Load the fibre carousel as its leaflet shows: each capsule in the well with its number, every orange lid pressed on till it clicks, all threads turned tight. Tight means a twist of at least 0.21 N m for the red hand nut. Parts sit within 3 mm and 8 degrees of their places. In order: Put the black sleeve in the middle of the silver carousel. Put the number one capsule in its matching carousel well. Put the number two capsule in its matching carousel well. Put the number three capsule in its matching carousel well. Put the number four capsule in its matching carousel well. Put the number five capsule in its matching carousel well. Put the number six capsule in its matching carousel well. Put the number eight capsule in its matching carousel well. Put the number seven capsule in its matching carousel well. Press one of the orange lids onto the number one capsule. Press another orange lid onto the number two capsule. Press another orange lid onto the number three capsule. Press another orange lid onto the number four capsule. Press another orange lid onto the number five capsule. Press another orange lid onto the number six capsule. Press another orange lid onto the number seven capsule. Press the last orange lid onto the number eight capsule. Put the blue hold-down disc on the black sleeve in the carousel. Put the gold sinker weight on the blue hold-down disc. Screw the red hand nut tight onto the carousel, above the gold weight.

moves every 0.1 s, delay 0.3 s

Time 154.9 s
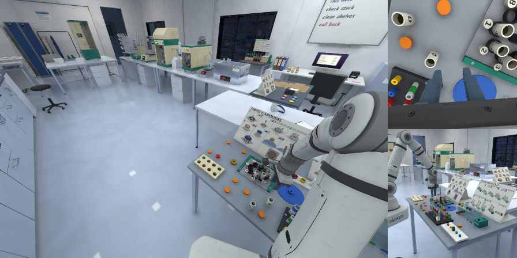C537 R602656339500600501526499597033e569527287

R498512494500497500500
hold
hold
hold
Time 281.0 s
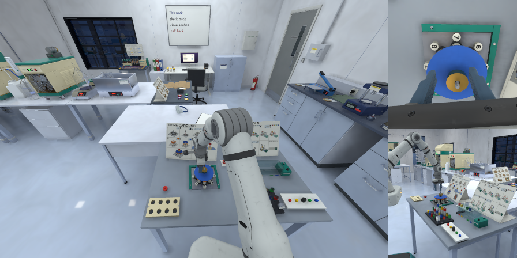C537 R509680383500600500487500599051e524552323

R453518485500488501500
R454520484499488501500
R454520485500488500500
R454521485500488500500
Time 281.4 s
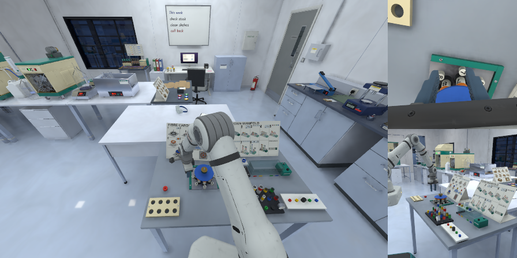C537 R487686375501600500469500595041e512556322

R455522485500488501500
R460522486500489501500
R465521488500491500500
R475519491500493500500
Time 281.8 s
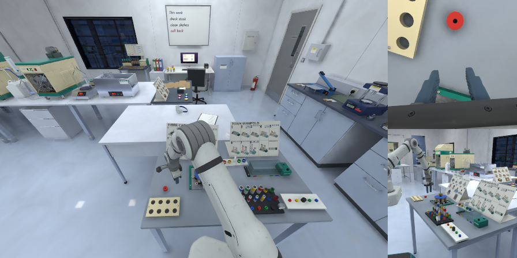C537 R470693370501600500455500589041e500563321

R484516494500495501500
R493510498500497501500
R498503499
hold
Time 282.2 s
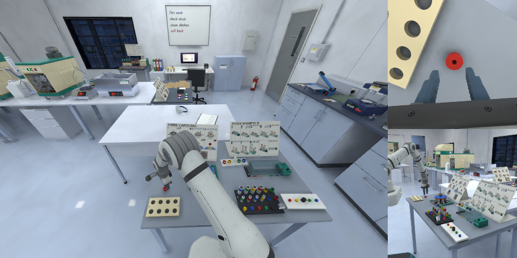C537 R454702364501600500442501582041e490572320

hold
R500507501
R500514501
R500516501
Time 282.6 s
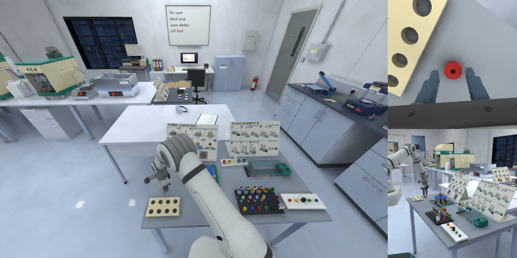C537 R452705363500600500439500579041e488574320

R500511501
R500506500
R500502500
hold
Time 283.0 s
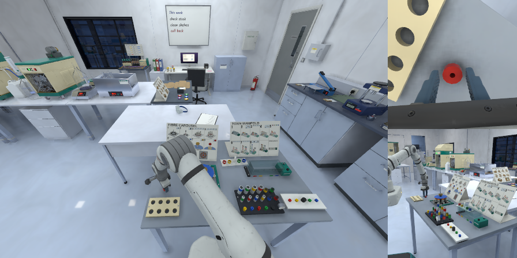C537 R452709364500600500439500579041e488577321

R500500500500500500477
hold
hold
hold
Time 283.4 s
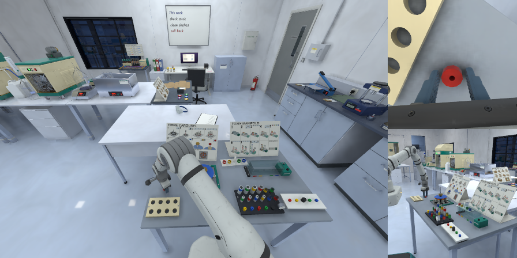C537 R452711364500600500439500579041e487578322

hold
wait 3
R505486501500499500500
R511473503
R524464508500498500500
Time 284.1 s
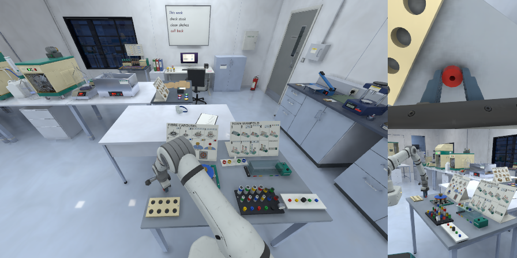C537 R452711364500600500439500579030e487578322

R537466512500497500500
R547469516500496500500
R550473516500496500500
R551476516500497499500
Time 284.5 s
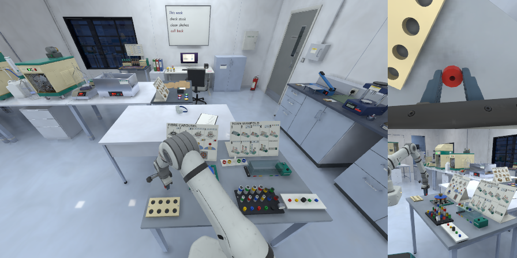C537 R456703365500600500438500578030e491571321

R551477517500497499500
R552478517500496500500
R552479517500496500500
R553481517500497499500
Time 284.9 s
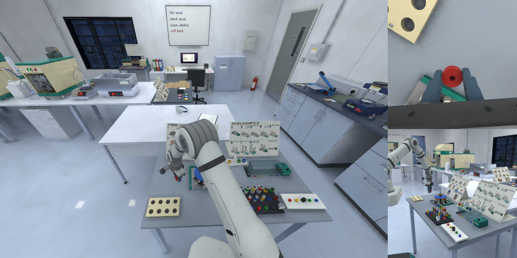C537 R476691372500600500434499575030e505560322

R552482518500497499500
R549485516500497500500
R544489514500497500500
R534496511
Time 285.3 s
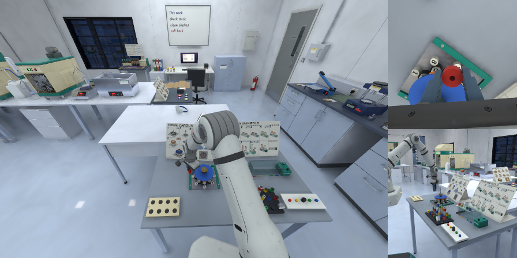C537 R497683379500600500430500572030e519554323

R523502508500498499500
R511504504
hold
hold
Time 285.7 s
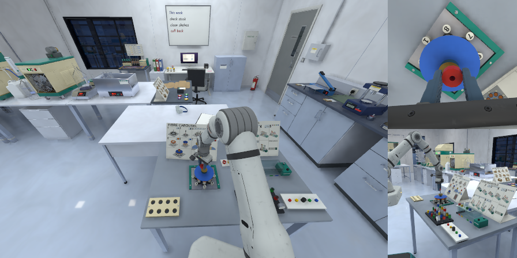C537 R515678385499600500428500569030e529551324

hold
R500501500
R499503500
R499505500
R499506500
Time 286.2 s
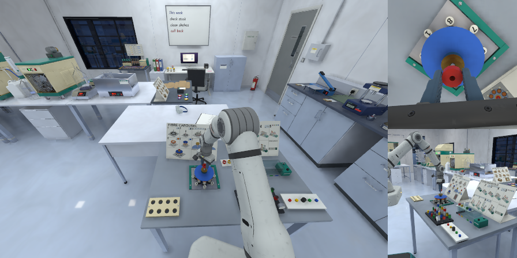C537 R518679386500600500427500568030e531552325

R500506500
R500506500
R500506500
R500506500
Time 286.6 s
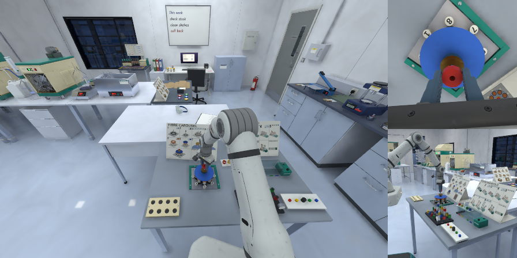C537 R518681386500600500427500568030e530553326

R500508500
R500506500
R500505500
hold
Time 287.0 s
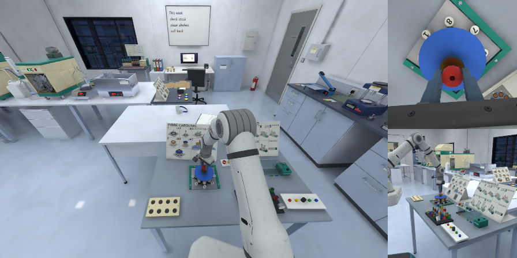C537 R518683386500600500427500568030e530555327

hold
R500500501
hold
hold
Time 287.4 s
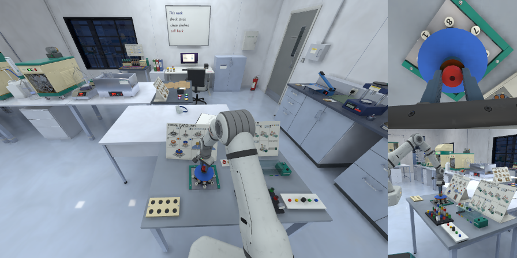C537 R518685386500600500427500568030e530556328

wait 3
R500500501500522500500
R500500501500544500500
R500500501500555500500
R500500501500555500500
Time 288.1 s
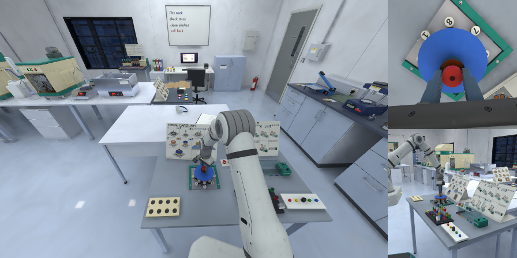C537 R518685386500600500427500568030e530555328

R500500501500556500500
R500500501500556500500
R500500501500556500500
R500500501500556499500
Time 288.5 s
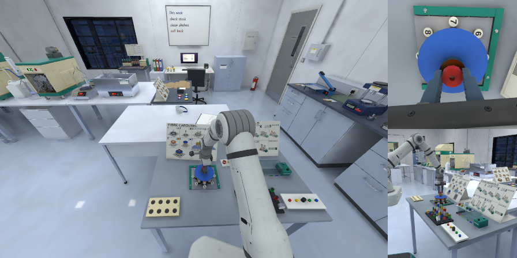C537 R518685386500600500494500600030e530555328

R500500501500556499500
R500501502500556500500
R500501502500556500500
R500501502500556499500
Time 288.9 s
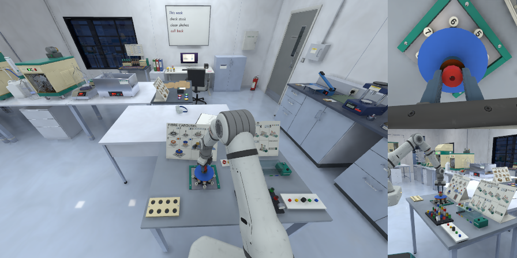C537 R518685386500600500566500575030e530555328

R500501502500556499500
R500501502500557499500
R500501502500557499500
R500501502500556499500
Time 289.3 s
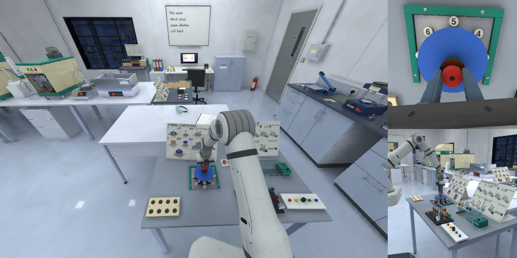C537 R518685386500600500600500507030e530556328

R500501502500556499500
R501501502500556499500
R501501502500556499500
R501501502500556499500
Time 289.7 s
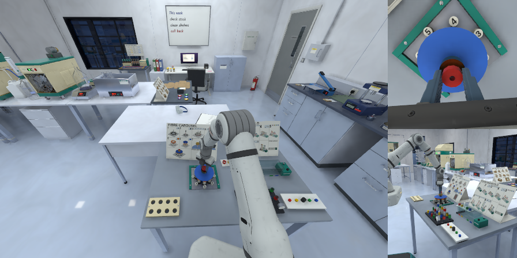C537 R517685386500600500575500434030e530556328

R501501502500556499500
R501501502499556499500
R501501501499556500500
R501501501500556500500
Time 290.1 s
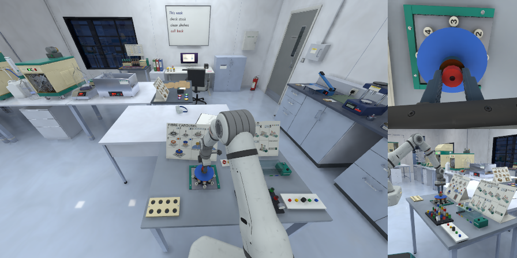C537 R518685386500600500507501400030e530555328

R501501501500556500500
R501501501500553500510
R501501501500535500509
hold
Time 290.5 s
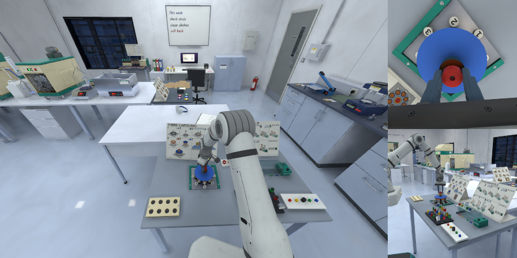C537 R518685386500600500435500424030e530556328

hold
hold
hold
R500500500500477500500
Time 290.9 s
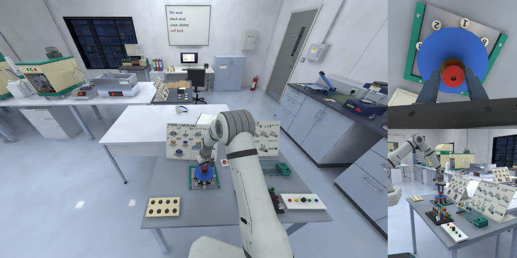C537 R518685386500600500410500456039e530556328

R500499500500454500500
R500499500500443500500
R500500500500442500500
R500500500500442500500
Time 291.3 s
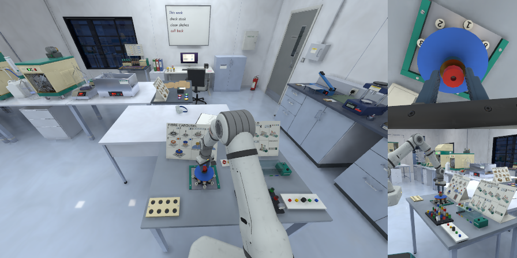C537 R518685386500600500415500447039e530556328

R500500500500442500500
R500500500500442500500
R500500499500441500500
R500500499499441500500
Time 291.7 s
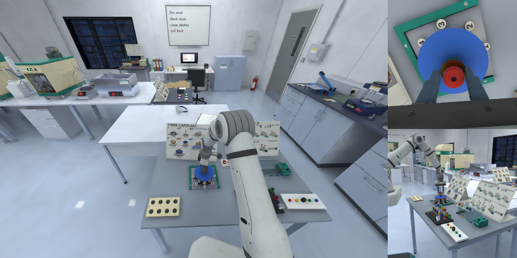C537 R518685386500600500490500400039e530556328

R500499500499442500500
R500500500500442501500
R500500500500442501500
R500500500500442500500
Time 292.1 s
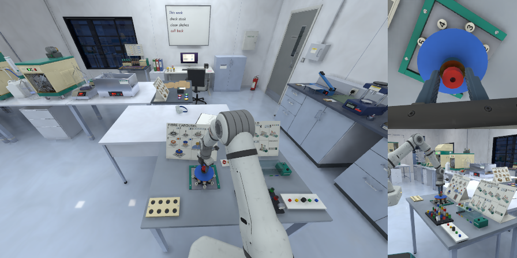C537 R518685386500600500567500425039e530556328

R500499500500442500500
R500500500500441500500
R500500499500441500500
R500500500500442500500
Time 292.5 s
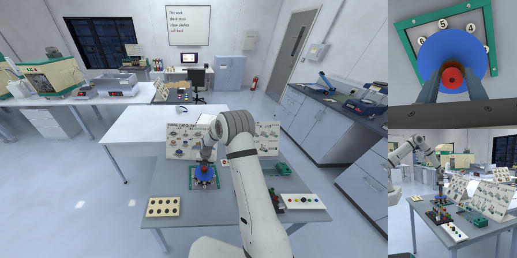C537 R518685386500600500600500497039e530556328

R500499500500442500500
R500499500500442500500
R500500499500442500500
R500500500500442500500
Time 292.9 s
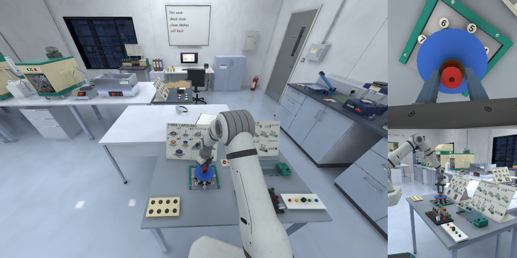C537 R518685386500600500570500572039e530556328

R500500500500442500500
R500500500500441501500
R500500500500441501500
R500500500500442500500
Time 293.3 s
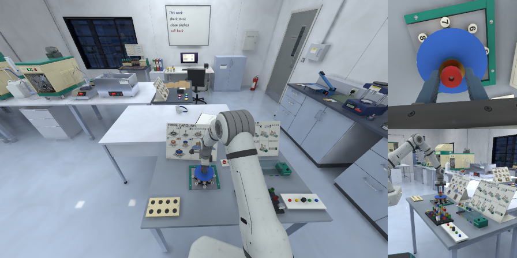C537 R518685386500600500495500600039e530556328

R500500500500442500500
R500500499500442500500
R500499500500445500500
R500499500500464500500
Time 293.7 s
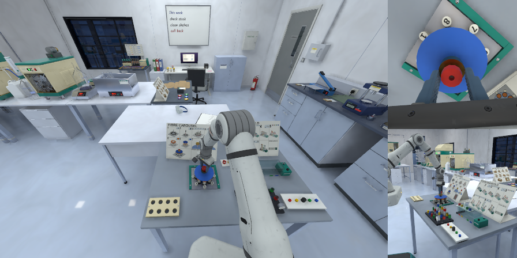C537 R518685386500600500423500564039e530556328

hold
hold
R500500500500500500479
hold
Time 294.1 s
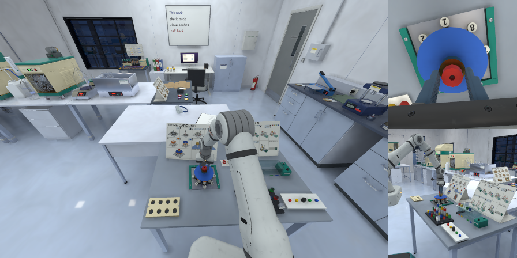C537 R518685386500600500400500507039e530556328

hold
hold
hold
hold
hold
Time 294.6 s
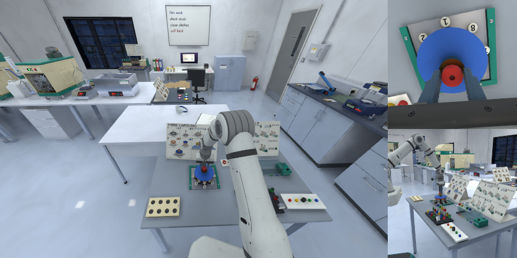C537 R518685386500600500400500507032e530556328

hold
R500500499500523500500
R500500499500546500500
R500500499500558500500
R500500500500558500500
R499500500500558500500
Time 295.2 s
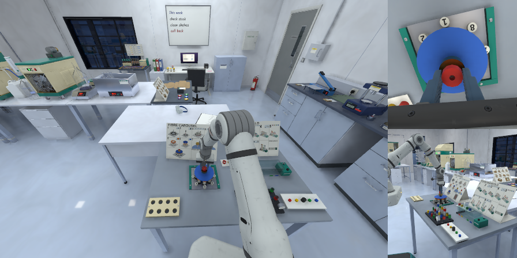C537 R518685386500600500401500517031e530556328

R499500500500559500500
R499500500500559499500
R499500501500558499500
R498500501500558500500
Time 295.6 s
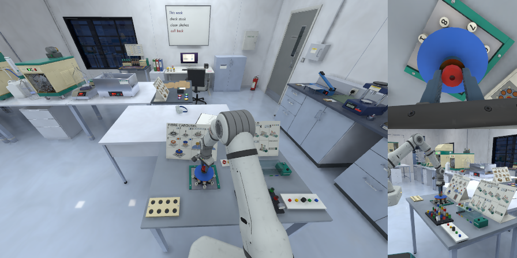C537 R518685386500600500436500577031e530556328

R498500501500559500500
R498500502500559500500
R499500502500558500500
R499500503500558500500
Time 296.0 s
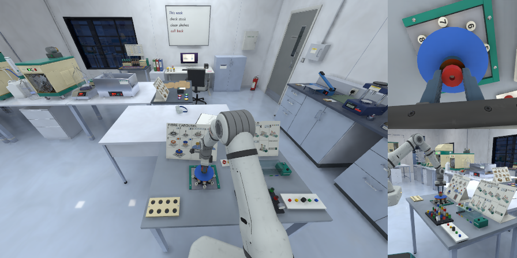C537 R518685386500600500524500597031e530556328

R499500503500558500500
R499500503501559499500
R500500503501559499500
R500500503501558499500
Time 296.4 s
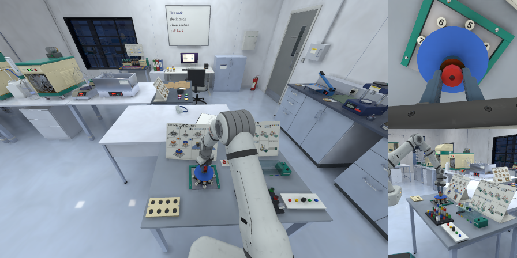C537 R518685385500600500587500549031e530556328

R501500503500558499500
R501500503500558499500
R501500502500559499500
R502500502500559499500
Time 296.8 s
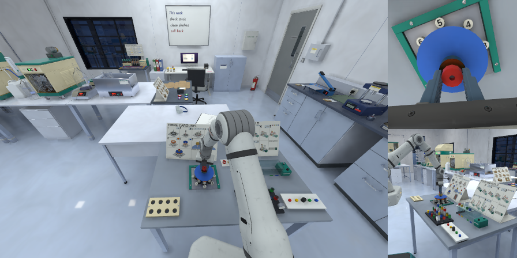C537 R518685385500600500598500479031e530556328

R502500502500558499500
R502500501500558499500
R502500501500558499500
R502500501500559499500
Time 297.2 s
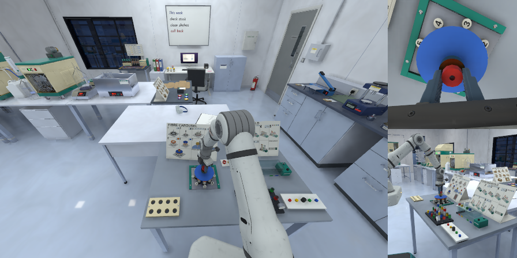C537 R517685386499600500542500409031e530556328

R502500500499559499500
R502500500499558499500
R502500500499554499510
R502500499499535499508
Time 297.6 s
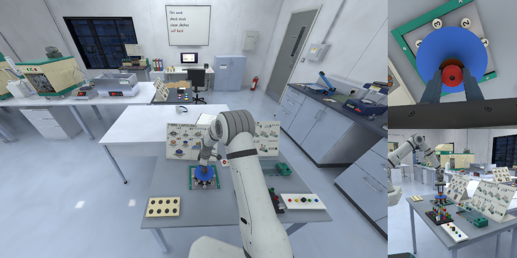C537 R517685386499600501462500408031e530556328

R501500499500515499500
R500500499500503500500
R500499500
hold
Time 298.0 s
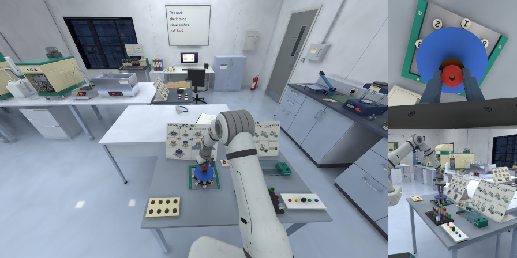C537 R517686386500600500413500452031e530556328

hold
hold
R500500500500477500500
R500500500500455500500
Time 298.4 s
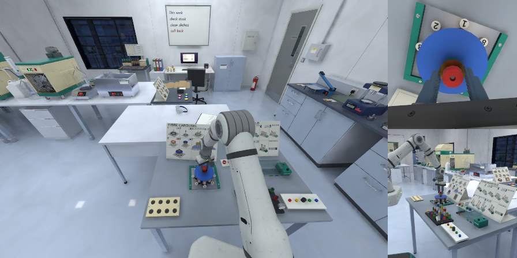C537 R518685386500600500410500457039e530556328

R500500500500444500500
R499500500500443500500
R500500499500443500500
R500500499500443500500
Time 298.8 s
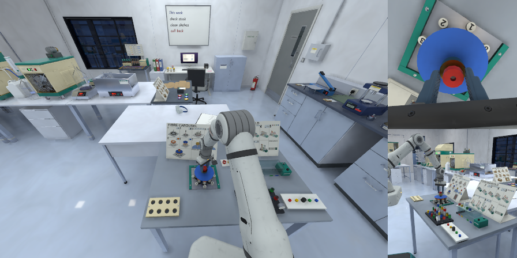C537 R518686386500600500427500432039e530556328

R500499500500443500500
R500499500500443500500
R500500500500443500500
R500500500499443500500
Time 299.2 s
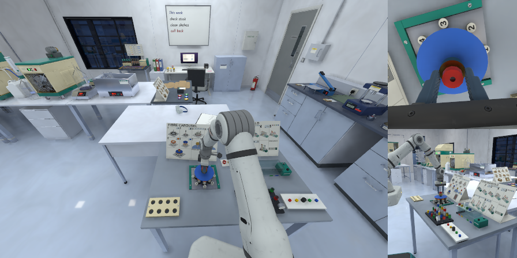C537 R518686386500600500498500400039e530556328

R500500500499443500500
R500500500500443501500
R500500499500443501500
R500499500500443500500
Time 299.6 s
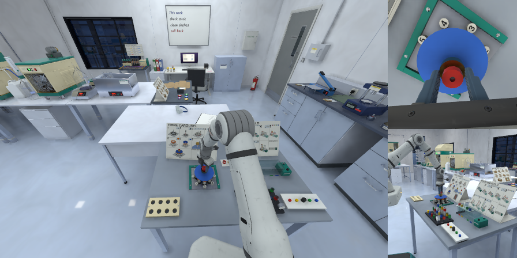C537 R518686386500600500571500429039e530556328

R500499500500443500500
R500500500500443500500
R500500500500443500500
R500500500500443500500
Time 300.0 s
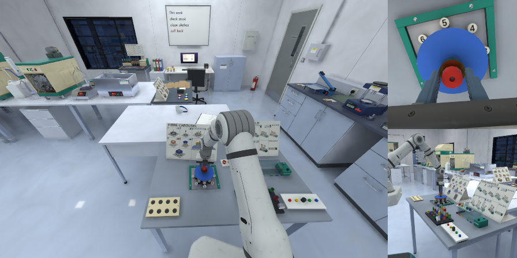C537 R518686386500600500600500502039e530556328

R500500500500443500500
R500500499500443500500
R500500499500443500500
R500499500500443500500
